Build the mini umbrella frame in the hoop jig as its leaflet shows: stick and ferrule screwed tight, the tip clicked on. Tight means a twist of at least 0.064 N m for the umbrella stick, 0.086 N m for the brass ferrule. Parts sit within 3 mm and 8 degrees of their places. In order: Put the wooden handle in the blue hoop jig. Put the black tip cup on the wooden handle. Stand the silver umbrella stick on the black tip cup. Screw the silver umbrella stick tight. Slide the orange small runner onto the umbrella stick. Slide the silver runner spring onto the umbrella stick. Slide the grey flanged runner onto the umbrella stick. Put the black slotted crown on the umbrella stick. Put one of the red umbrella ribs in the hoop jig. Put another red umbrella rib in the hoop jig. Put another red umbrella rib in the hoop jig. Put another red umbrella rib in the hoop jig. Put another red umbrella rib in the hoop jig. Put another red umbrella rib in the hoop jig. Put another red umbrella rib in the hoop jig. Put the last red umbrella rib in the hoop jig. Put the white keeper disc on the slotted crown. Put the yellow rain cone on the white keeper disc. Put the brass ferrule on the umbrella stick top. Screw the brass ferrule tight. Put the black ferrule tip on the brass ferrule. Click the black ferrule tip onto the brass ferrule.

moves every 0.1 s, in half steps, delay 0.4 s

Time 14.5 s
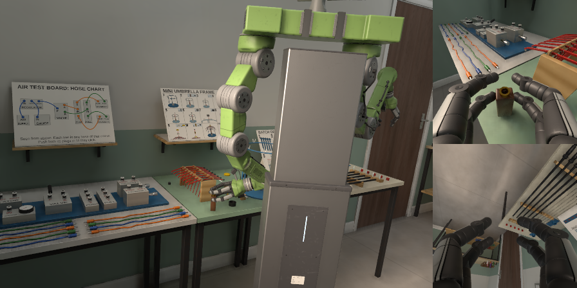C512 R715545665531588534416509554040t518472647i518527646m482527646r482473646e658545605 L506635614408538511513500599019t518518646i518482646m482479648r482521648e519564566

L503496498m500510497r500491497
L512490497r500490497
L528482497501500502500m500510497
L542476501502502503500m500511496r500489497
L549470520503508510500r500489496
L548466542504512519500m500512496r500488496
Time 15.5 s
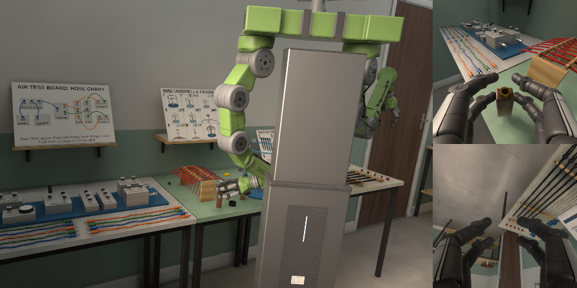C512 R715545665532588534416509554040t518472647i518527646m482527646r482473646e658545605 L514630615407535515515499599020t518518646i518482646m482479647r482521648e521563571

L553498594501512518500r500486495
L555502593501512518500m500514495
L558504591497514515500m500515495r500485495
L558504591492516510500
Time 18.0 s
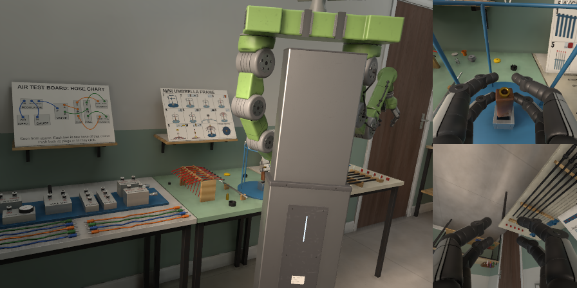C512 R715545665531588534416509554040t518472647i518527646m482527646r482473646e658545605 L575620689453536581586500550020t518518646i518482646m482480647r482520647e551564593

L498510497m500524491
L497506499
Lr500477491
Lm500525490
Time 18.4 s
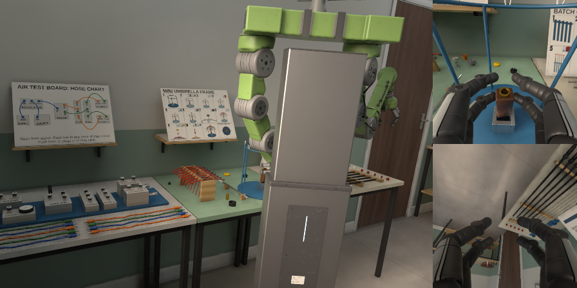C512 R715545665531588534416509554040t518472647i518527646m482527646r482473646e658545605 L575622688452528583586500550020t518518646i518482646m482480647r482520647e554565595

hold
Lm500526490
Lr500476491
L496508498
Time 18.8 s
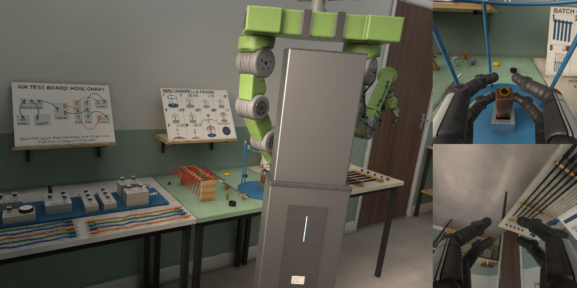C512 R715545665531588534416509554040t518472647i518527646m482527646r482473646e658545605 L575623688452527583586500550020t518518646i518482646m482480647r482520647e555565596

L496516498m500527489
L496530498
L497536499m500527489
L497536499r500475490
L497530499m500528488
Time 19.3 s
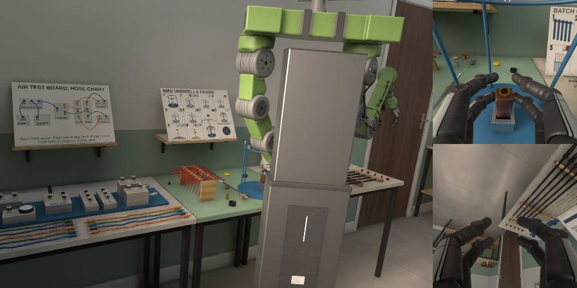C512 R715545665531588534416509554040t518472647i518527646m482527646r482473646e658545605 L576623688452527583586500550020t518518646i518482646m482479647r482520647e555565596

L496520500
L496512500
hold
Lm500528488r500474489
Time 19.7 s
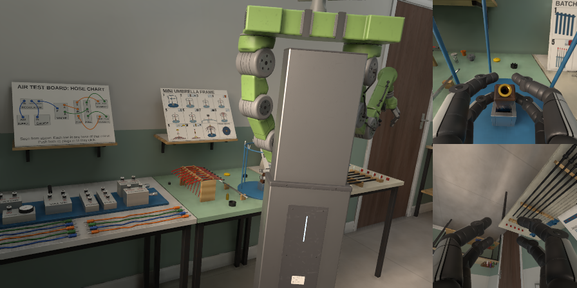C512 R715545665531588534416509554040t518472647i518527646m482527646r482473646e658545605 L576630688452526583586500550020t518518646i518482646m482480647r482520647e559564599

Lm500528488
Lm500528488
Lr500474489
hold
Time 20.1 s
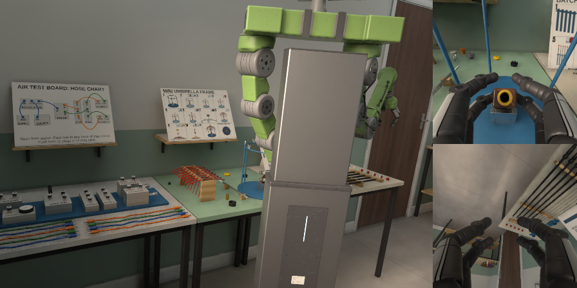C512 R715545665531588534416509554040t518472647i518527646m482527646r482473646e658545605 L576632688452527583586500550020t518518646i518482646m482481646r482520647e561564600

hold
L497498499m500528488
L497492499501500502500r500473489
L496484498506500503500
L496476493513502506500
L486472485517504509500
L478474478518508510500m500529487r500471488
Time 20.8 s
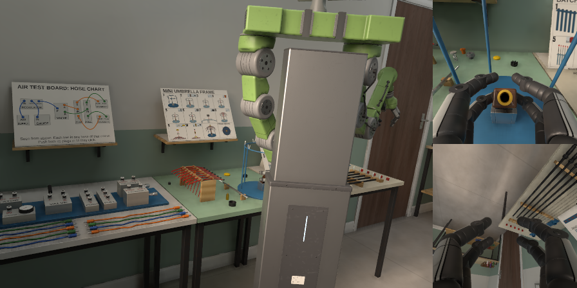C512 R715545665531588534416509554040t518472647i518527646m482527646r482473646e658545605 L576632688452527583586500550020t518518646i518482646m482481646r482520647e560564600

L469484463509514507500
L462492448498520501500r500471487
L460496440494524497500r500470487
L463496441490524494500m500530487
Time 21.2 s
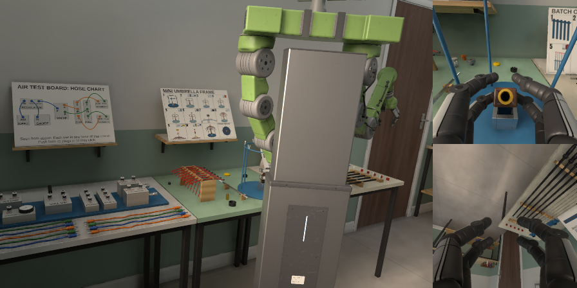C512 R715545666531589534416509554040t518472647i518527646m482527646r482473646e658545605 L575628687452519586587500549020t518518646i518482646m482481647r482520647e558565598

L471506447482522492500r500470486
L484520456472518491500r500469486
L499536470459516489500
L512544481446512487500m500530486
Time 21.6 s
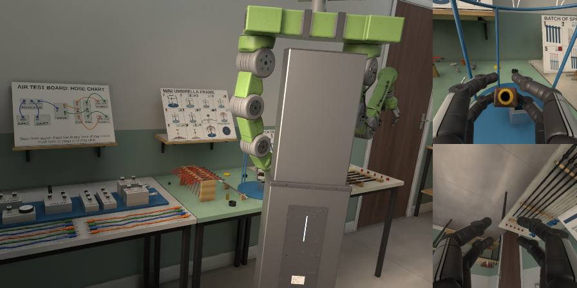C512 R715545665531589534416509554040t518472647i518527646m482527646r482473646e658545605 L568625678463518591593501537020t518518646i518482646m482481647r482520647e541568585

L524538493442508488500r500469485
L529524502444508487500r500468485
L525514504452506489500
L519506505464504491500
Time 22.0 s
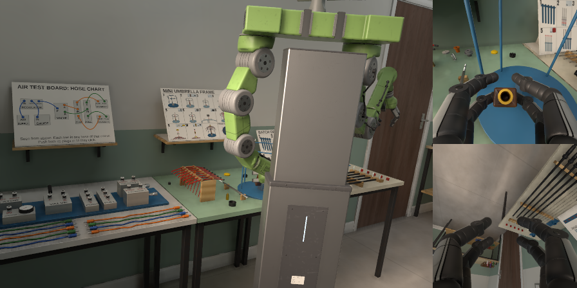C512 R715545665531588534416509554040t518472647i518527646m482527646r482473646e658545605 L565630669478539589597501524020t518518646i518482646m482481647r482520647e526566574

L510504501479502496500m500531485r500468484
L502500499492502498500r500467484
hold
hold
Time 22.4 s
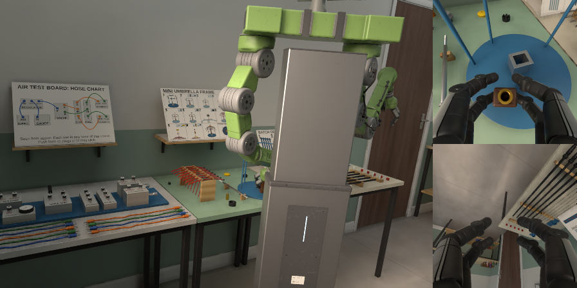C512 R715545665531588534416509554040t518472647i518527646m482527646r482473646e658545605 L571637668486572569598501519020t518518646i518482646m482481647r482520647e529563574

Lr500467483
L499500498r500466483
Lm500532485
L499502498
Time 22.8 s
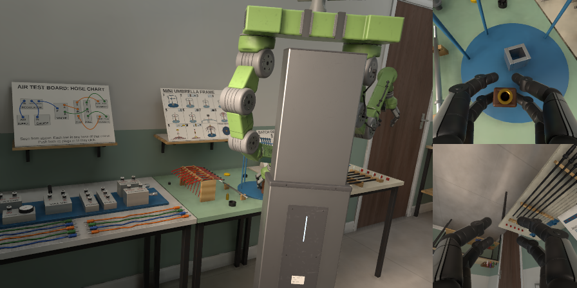C512 R715545665531588534416509554040t518472647i518527646m482527646r482473646e658545605 L572638668489578562599500517020t518518646i518482646m482481647r482520647e530563576

L499504498m500532484
L499506498r500466482
L499506498r500465482
L499508498
L498508497m500533484
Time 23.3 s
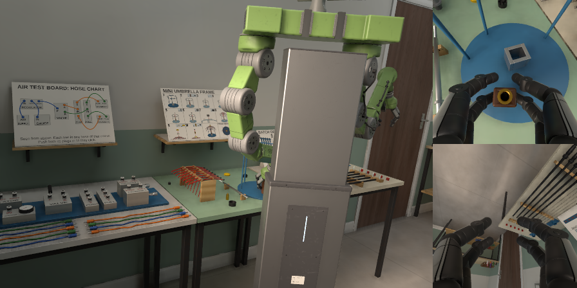C512 R715545665531588534416509554040t518472647i518527646m482527646r482473646e658545605 L572638668489578562599500517020t518518646i518482646m482480647r482520647e531563576

L498508497
Lm500533483
L499502498r500464481
hold
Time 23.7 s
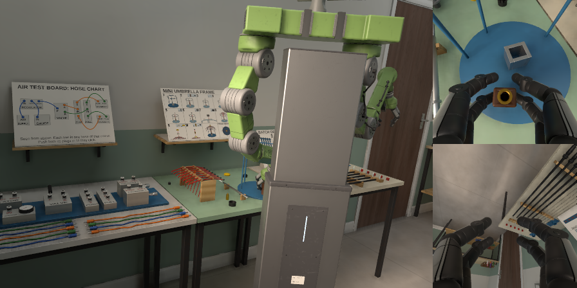C512 R715545665531588534416509554040t518472647i518527646m482527646r482473646e658545605 L572640668489578562599500517020t518518646i518482646m482480647r482520647e531563576

hold
hold
Lt500506500i500494500m500528485r500469483
Lt500512500i500488500m500522487r500475486
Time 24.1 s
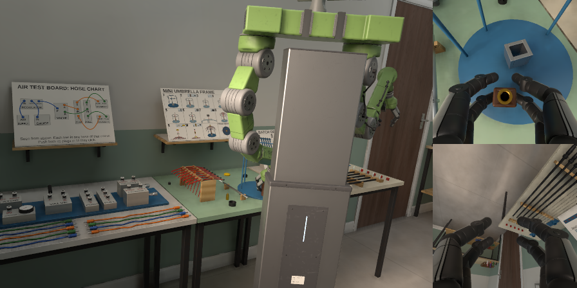C512 R715545665531588534416509554040t518472647i518527646m482527646r482473646e658545605 L572641668489578562599500517020t518518646i518482646m482480647r482520647e531563576

Lt500512500i500488500m500519488r500479487
Lm500518489r500482489
Lm500516491r500484491
Lm500515493r500486493
Lm500513495r500488495
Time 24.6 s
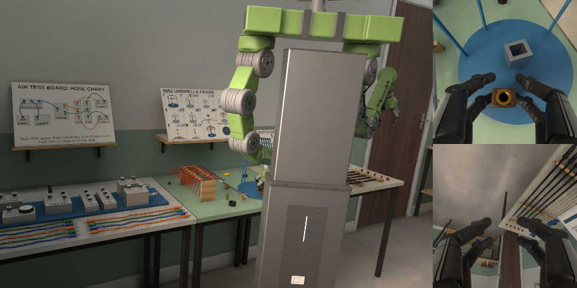C512 R715545665531588534416509554040t518472647i518527646m482527646r482473646e658545605 L572641668489578562599500517035t518526647i518475647m482479645r482519645e531563576

Lm500512496r500490496
Lm500510497r500492497
Lm500508498r500494498
Lm500506499r500495499
Lm500504500r500497500
L497498499m500503501r500499501
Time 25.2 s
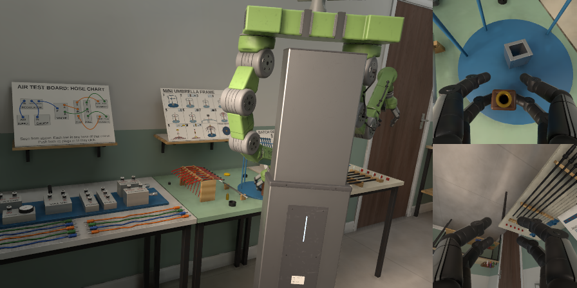C512 R715545665531588534416509554040t518472647i518527646m482527646r482473646e658545605 L572641668489578562599500517045t518531647i518469647m482479643r482520643e531563576

Lm500501501r500501501
L498496497504500500500m500499502r500502502
L499490494511500503500m500497501r500503501
L498484492524500505500m500496501r500504501
L498478489536500507500m500493501r500506501
